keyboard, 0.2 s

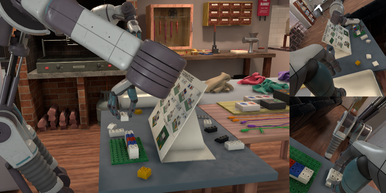R -93 346 1019, 0 100 1, -99 0 -15, 25, tips 21 34 153, 34 79 155, 8 80 154. L -65 118 1541, 0 100 0, -43 0 90, 46, tips 21 -25 153, 33 -91 155, 9 -91 154. Base. Camera 1224, 0 26 97, 100 2 0

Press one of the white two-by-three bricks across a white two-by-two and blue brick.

R> d12 r3 s39 x14 L> x1
